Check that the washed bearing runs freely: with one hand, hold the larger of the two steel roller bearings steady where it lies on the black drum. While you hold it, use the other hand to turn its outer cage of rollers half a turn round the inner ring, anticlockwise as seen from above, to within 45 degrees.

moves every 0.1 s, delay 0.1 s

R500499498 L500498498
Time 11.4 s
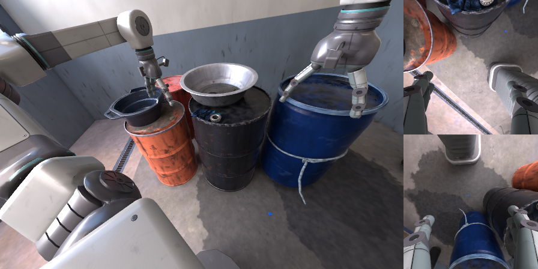C542 R566552329500600500428500569126t500425646i512574647m488574647e590508236 L448562382500600500572500431126t500575645i512426647m488426647e388511309

R500501498e502509505 L500500499
R501507499e509525510 L501506499e501513506
R502514500e514539513 L501513499e501522507
R502520500e516547515 L501519500e502528507
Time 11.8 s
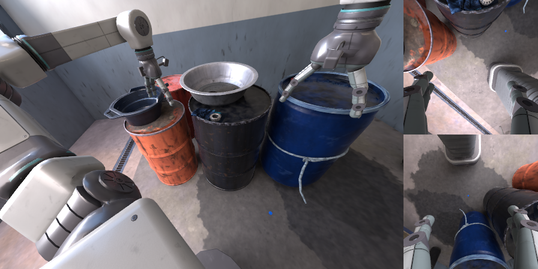C542 R566552328500600500427500569126t500425646i512574647m488574647e592511237 L448563382500600500573500431126t500575645i512426647m488426647e388511309

R501523500500500501500e515549515 L501522500499500501500e502530506
R500527499e514550515 L501526499e502531506
R500523498500500500500e511543514 L500522498e502527503
R500518497e507536513 L499517497e503524502
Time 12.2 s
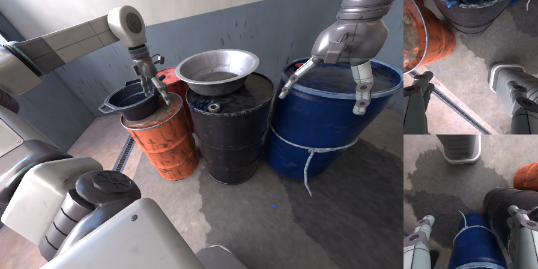C544 R561553324499600499427500568126t500425646i512574647m488574647e594521237 L442563377499600499573500432126t500575645i512426647m488426647e382513305

R499516497e506533512 L499515497e504523502
R499518498e506533513 L500517498e505524503
R500519499499500500500e506535513 L500519499e505525503
R501520499e506536514 L500520499e505526503
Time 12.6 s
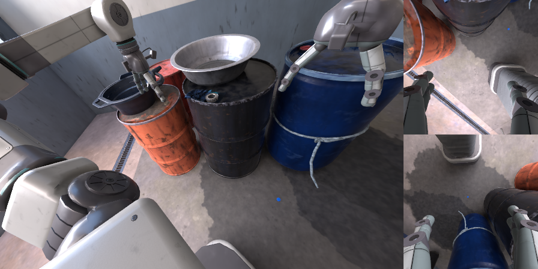C546 R555550319499600499427500568126t500425646i512574647m488574647e594524237 L436559371499600499574500432126t500575645i512426647m488426647e378511298

R500519499e506532512 L500519499e505525502
R499517498e507526509 L500517498e505524502
R499516497e507523508 L499516497e505524502
R500516497e507521507 L499515498e506525502
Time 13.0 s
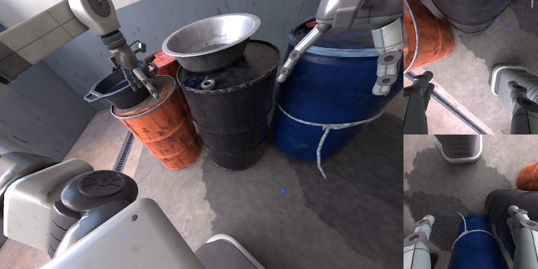C548 R549546314499600499426500567126t500425646i512574647m488574647e592525237 L429555364499600499574500433126t500575645i512426647m488426647e373509290

R500517498e507521507 L500516498e506526502
R499517498501500500500e507520507 L500517498e505527502
R498514497e507519506 L499516497e505528501
R498510496e505518507 L498511497501500500500e506528501
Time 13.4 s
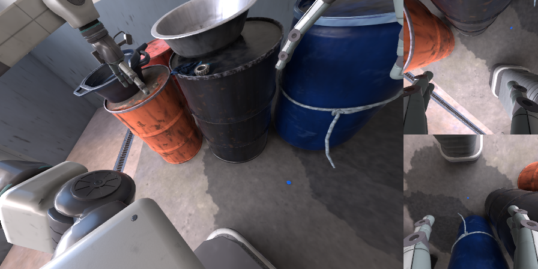C550 R542540308499600499425500566126t500425646i512574647m488574647e590520234 L422550356499600499575500434126t500575645i512426647m488426647e368506280

R499504496e502513507 L498505497e505523502
R499498497501500499500 L499499497500500499500e502512503
R498496497 Le500502504
hold
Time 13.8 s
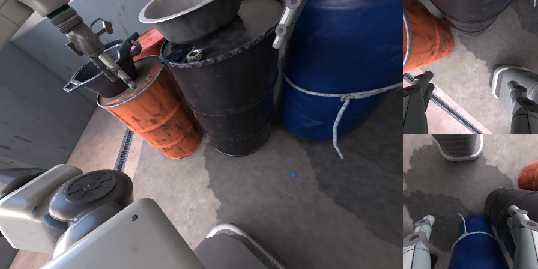C552 R537532303500600500424500565126t500425646i512574647m488574647e588515232 L416542350500600500576499435126t500575645i512426647m488426647e365506273

hold
R502502500
R501501501 L502500500501500500500
R496500505503497499500e496493500 L504498502503500500500
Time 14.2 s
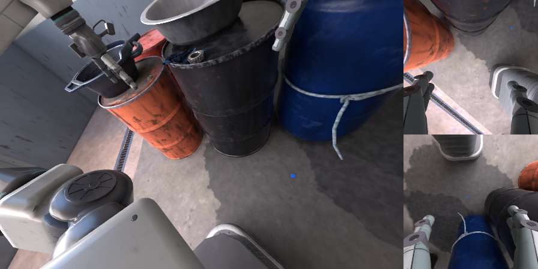C551 R537532303500600500424500565126t500425646i512574647m488574647e588515233 L417543351500600499576499435126t500575645i512426647m488426647e366507274

R491500510508494497500e496488497 L507497504504499499500
R488500516512492496500e494482495 L511497507506498498500
R485500521514490496500e493481494 L514497509508498497500
R485501522515490495500e493489499 L515497510508498497500
